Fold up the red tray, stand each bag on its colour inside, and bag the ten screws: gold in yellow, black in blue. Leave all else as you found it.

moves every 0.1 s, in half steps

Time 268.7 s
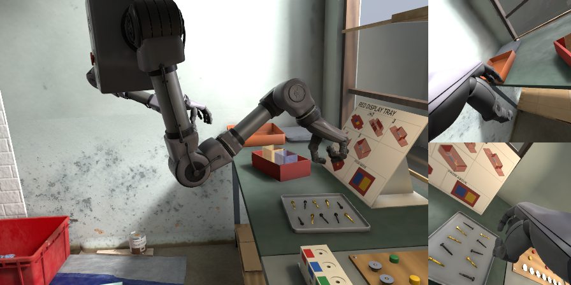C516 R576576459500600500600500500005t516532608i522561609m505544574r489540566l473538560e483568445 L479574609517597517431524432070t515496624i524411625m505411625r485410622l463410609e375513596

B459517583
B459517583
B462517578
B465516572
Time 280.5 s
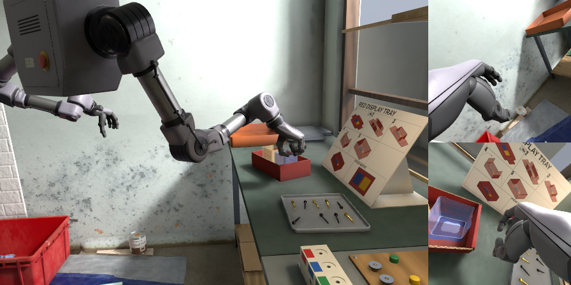C516 R568591519500600500600500499005t515532608i522561609m505544574r489540566l473538559e484562467 L380574606508597523470524408070t515496624i524411625m505411625r485410622l463410609e293513547

R519530392500510500500
R519536395499508501500
R519540398499508501500
R518542399500508500500
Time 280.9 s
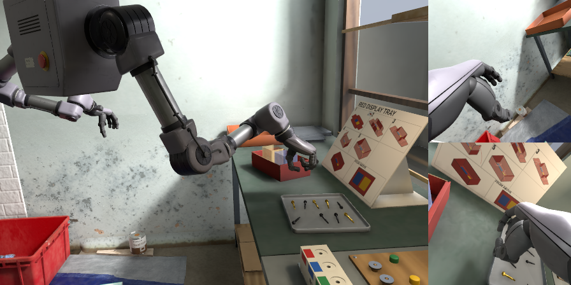C516 R572598497500600500600500493005t515532608i522561609m505544574r489540566l473538559e487563446 L380574606508597523470524408070t515496624i524411625m505411625r485410622l463410609e293513547

R518544397500508500500
R518542397500508500500
R515536414500508500500
R510520453
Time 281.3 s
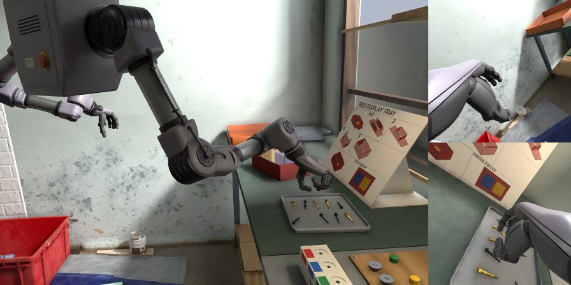C516 R576607477500600500599500487005t515532608i522561609m505544574r489540566l473538559e489560426 L380574606508597523470524408070t515496624i524411625m505411625r485410622l463410609e293513547

R503506486
hold
hold
R500522497
